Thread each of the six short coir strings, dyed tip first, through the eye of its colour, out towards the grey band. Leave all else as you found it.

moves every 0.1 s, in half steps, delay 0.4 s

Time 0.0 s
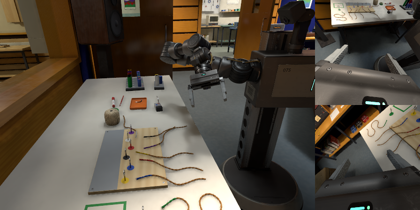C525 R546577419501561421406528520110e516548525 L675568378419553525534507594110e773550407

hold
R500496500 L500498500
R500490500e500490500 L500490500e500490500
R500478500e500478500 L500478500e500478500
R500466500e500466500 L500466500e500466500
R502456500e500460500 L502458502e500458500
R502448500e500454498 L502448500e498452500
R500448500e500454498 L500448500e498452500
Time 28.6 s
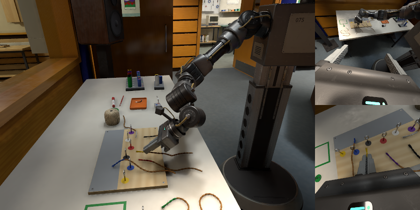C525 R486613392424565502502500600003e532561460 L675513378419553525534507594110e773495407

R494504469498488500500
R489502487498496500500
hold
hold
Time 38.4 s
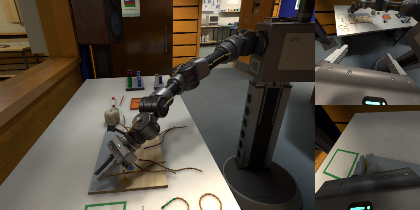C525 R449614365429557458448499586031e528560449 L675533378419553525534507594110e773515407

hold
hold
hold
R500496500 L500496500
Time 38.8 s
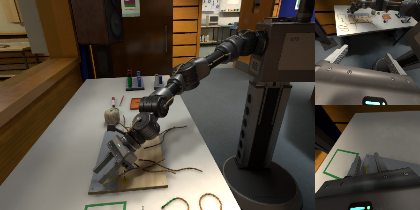C525 R449614365429557458448499586040e528560449 L675533378419553525534507594110e773515407

R500484500e500484500 L500484500e500484500
R500468500e500468500 L500468500e500468500
R500450502e498454504 L500450502e500452500
R502444502e496450504 L502444502e500448500
R502446502e498450504 L502446502e500448500
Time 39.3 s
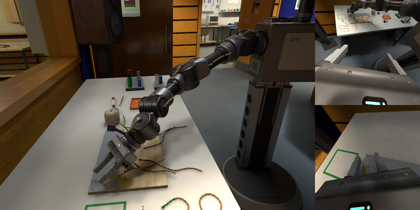C525 R449614365429557458448499586040e528559449 L675533378419553525534507594110e773514407

R502450500e500450500 L500450500e500450500
R500452500e500450500 L500452500e500452500
R500452498e500452498 L500452500e500452500
R500458500e502458498 L500458500e500458500
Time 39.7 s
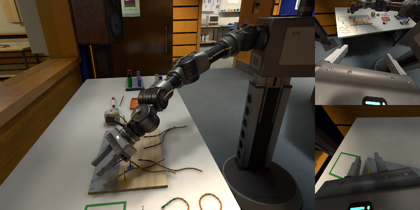C525 R449604365429557458448499586040e527549450 L675523378419553525534507594110e773504407

R502468500e506464494 L500468500e502464500
Re504478496
hold
hold
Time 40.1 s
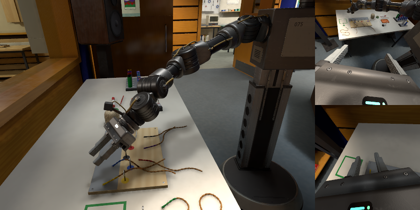C525 R449595365429557458448499586040e527540450 L675514378419553525534507594110e773495407

hold
hold
R500498504500500500490 L502498502
R507502515500496498500
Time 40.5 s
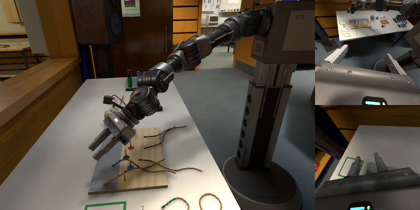C525 R450592365429557458448499586040e528537449 L675511378419553525534507594110e773493407

R516506531500492498500
R528510558500486498500
R540512579500482498500
R549514596502478498500
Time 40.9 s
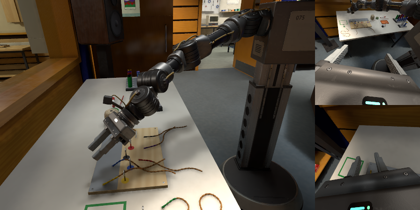C525 R450592365429557458448499586034e527537451 L675511378419553525534507594110e773493407

R554516601502476496500
R556518605502476496500
R554520603502476496500
R552522604502474496500
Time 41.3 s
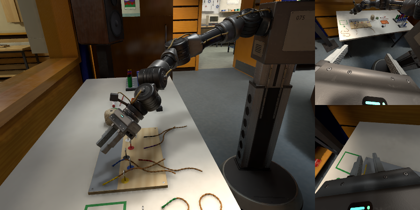C525 R455594377434558451440500580030e516534474 L675511378419553525534507594110e773493407

R548524608502474496500
R542526610502472496500
R533528611502468496500
R526530610500466498500
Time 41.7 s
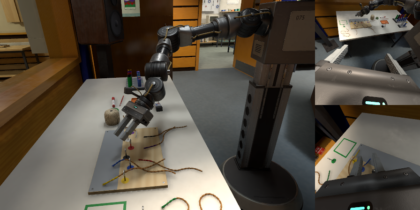C525 R466597397444560443428499570030e510521494 L675511378419553525534507594110e773493407

R518532610500464500500
R512532607500464500500
R506530599500468500500
R506524579500474500500
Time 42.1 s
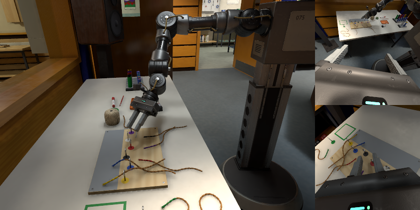C525 R473602418457562434416500555030e510508504 L675511378419553525534507594110e773493407

R504518554500482500500
R502510526500490500500
R501504508
hold
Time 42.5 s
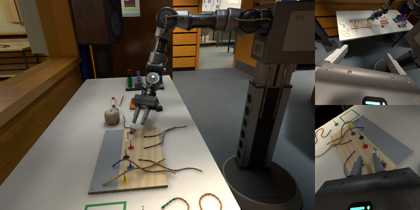C525 R475609440474562426406500533030e510507505 L675511378419553525534507594110e773493407

hold
hold
R494510496500498500485
R489522491500494500500
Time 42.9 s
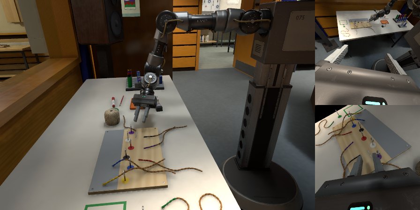C525 R476610444477562425404500529030e510509505 L675511378419553525534507594110e773493407

R487532485500492500500
R485536483500492500500
R487536481500492500500
R491532481
R495524488
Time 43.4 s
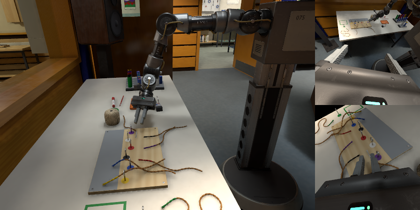C525 R474614442480562424403500525015e510513505 L675511378419553525534507594110e773493407

R498516494500500500500
R500510500
R502506500
hold
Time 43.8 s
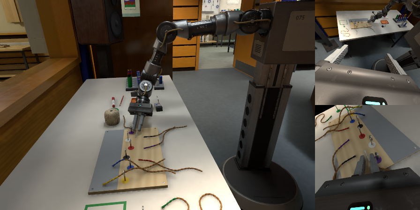C525 R472620439483562423402500522015e510522503 L675511378419553525534507594110e773493407

hold
R500500500500500500485
hold
hold
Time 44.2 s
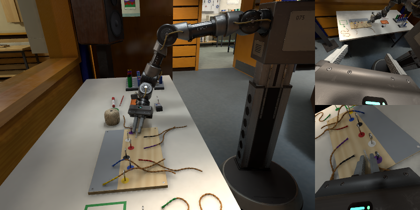C525 R472622438483562423402500522015e510523503 L675511378419553525534507594110e773493407

hold
hold
hold
hold
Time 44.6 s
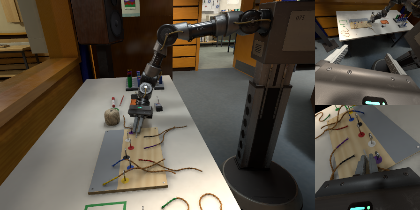C525 R472622438483562423402500522003e510523503 L675511378419553525534507594110e773493407

hold
hold
R510490503500508500500
R522478506500518500500
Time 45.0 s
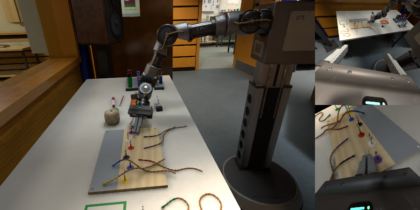C525 R472622438483562423402500522003e510523503 L675511378419553525534507594110e773493407

R536466507500528500500
R548462506500536500500
R554468502500540500500
R552478498500538498500
R553488494500538498500
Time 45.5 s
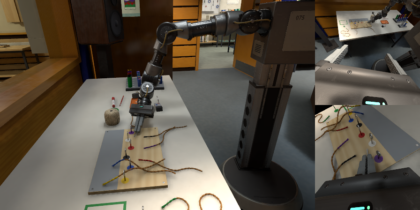C525 R474619439477562425404500529003e510517504 L675511378419554525534507594110e773493407

R555492494502540498500
R559494493502540500500
R557494492502540500500
R549498492500540498500
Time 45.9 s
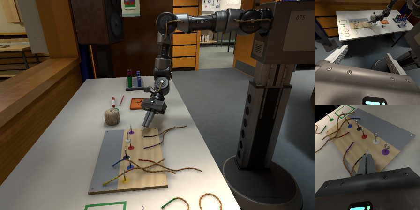C525 R486613439456562435417501556003e510510505 L675511378419553525534507594110e773493407

R535498491500540498500
R517500489502534500500
R501500488502530500500
R491500489500526502500
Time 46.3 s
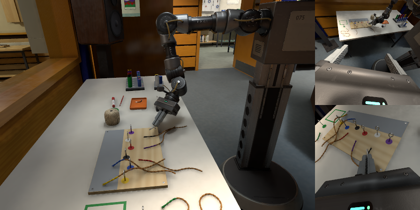C525 R496612438442563448433500574003e510514503 L675511378419553525534507594110e773493407

R471500488500528502500
R451502486500530502500
R439504485500530502500
R443506490502524500500
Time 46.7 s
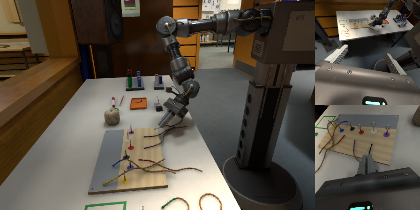C525 R499612436431563463453501588003e510519499 L675511378419553525534507594110e773493407

R452506492502516500500
R460504493
R474502496
R486500499
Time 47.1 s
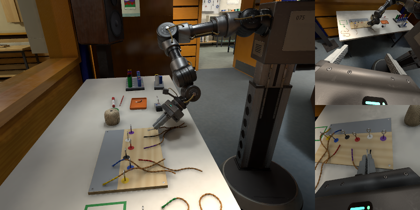C525 R490612433425562475468501595003e511526493 L675511378419553525534507594110e773493407

hold
L500500500
hold
hold
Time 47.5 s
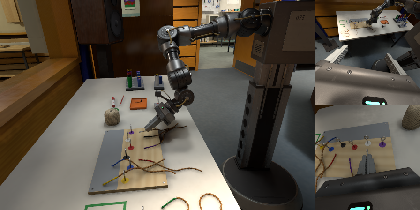C525 R483613431424562479473500596003e511527492 L675511378419553525534507594110e773493407

hold
hold
R488498499
R474498496
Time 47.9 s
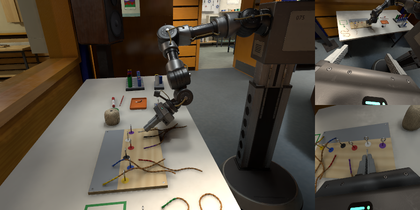C525 R483613431424562479473500596003e511526493 L675511378419553525534507594110e773493407

R462496495
R462496495
R470496496
R482498497
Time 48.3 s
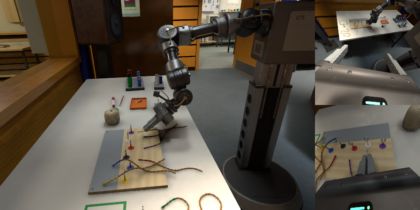C525 R480613431424562479473500596003e511526493 L675511378419553525534507594110e773493407

R488498497
R490500499
R488500499
R488500497
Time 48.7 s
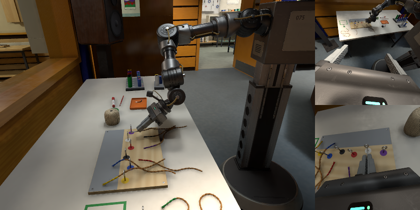C525 R475613430424562479473500596003e511525494 L675511378419553525534507594110e773493407

R488500497
R486500497
R480500496500498500500
R474502496498494500500
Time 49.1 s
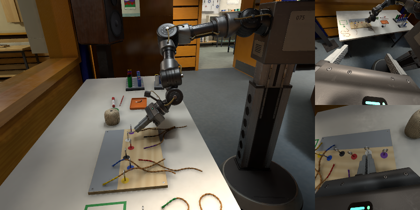C525 R472613430424562479473500596003e511525494 L675511378419553525534507594110e773493407

R472504496500492500500
R472502496500494502500
R480498496500496502500
hold
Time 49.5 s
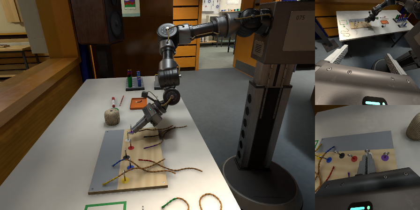C525 R470613429425563477471500596003e511524494 L675511378419553525534507594110e773493407

hold
hold
hold
hold
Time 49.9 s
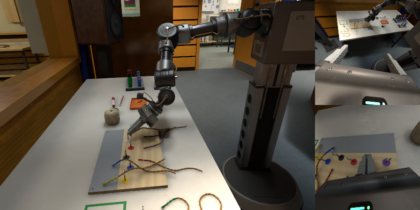C525 R466614428427563475468500595003e511524494 L675511378419553525534507594110e773493407

hold
hold
hold
hold
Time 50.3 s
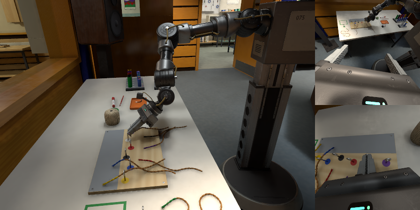C525 R466614428427563475468500595003e511524495 L675511378419553525534507594110e773493407

hold
hold
hold
hold
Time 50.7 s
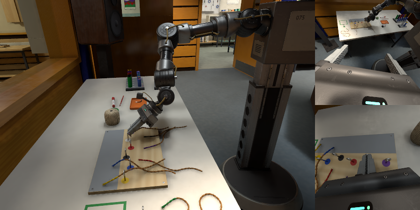C525 R466614428427563475468500595003e511524495 L675511378419553525534507594110e773493407

hold
hold
hold
hold
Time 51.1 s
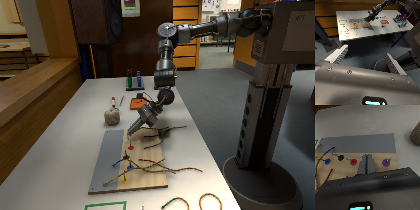C525 R466614428427563475468500595003e511524495 L675511378419553525534507594110e773493407

hold
hold
hold
hold
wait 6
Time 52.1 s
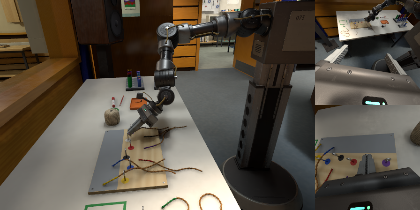C525 R466614428427563475468500595003e511524495 L675511378419553525534507594110e773493407

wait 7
R510492503498502504500
R526492506
R539492509500504502500
R547496510500504500500
R549498510500504500500
R549500510500504500500
R545500510500504500500
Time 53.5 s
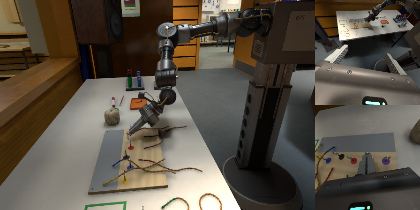C525 R469613429425562475469500595003e511524495 L675511378419553525534507594110e773493407

R537498509500504500500
R522498506e501502488
hold
hold
